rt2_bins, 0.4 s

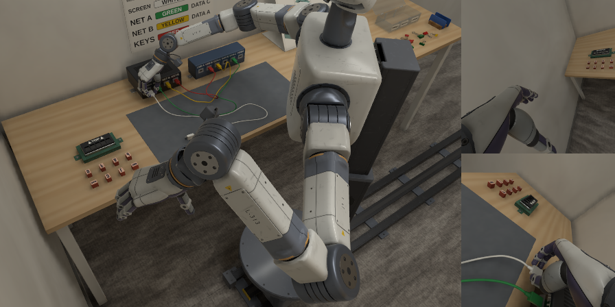R 656 -331 51, 2 1 -100, 77 64 2, 14, tips 15 32 124, 24 61 125, 6 61 125, -10 43 56, -22 42 51. L 396 482 479, 0 0 -100, -100 0 0, 96, tips 15 12 123, 21 -106 124, 4 -106 125, -13 -107 122, -28 -104 102. Base. Camera 244 875 1097, 4 -66 -75, -99 -10 4

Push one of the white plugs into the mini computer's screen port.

0 131 123 127 128 128 128 255 128 128 128 128 128 128 128 128 128 128 128 128 128 128 128 128 128 128 128 128 128 0 128 128 128 128 128 128 128 128 128 128 128 128 128 128 128 128 128 128
